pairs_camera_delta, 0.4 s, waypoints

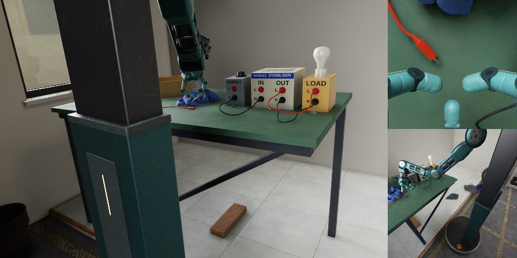R 21 -147 1289, 25 88 39, 95 -14 -29, 26, tips 0 -21 137, 19 11 137, -19 11 137. Base. Camera 305, -8 -95 -30

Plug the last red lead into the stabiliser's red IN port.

position x=-48 y=+15 z=+3 rotation rx=-2.0 ry=+17.2 rz=+18.5 grip=-1 thumb thumb_x=+0 thumb_y=+0 thumb_z=+0 index index_x=+0 index_y=+0 index_z=+0 middle middle_x=+0 middle_y=+0 middle_z=+0 | base forward=+0 left=+0 turn_left=+0.0
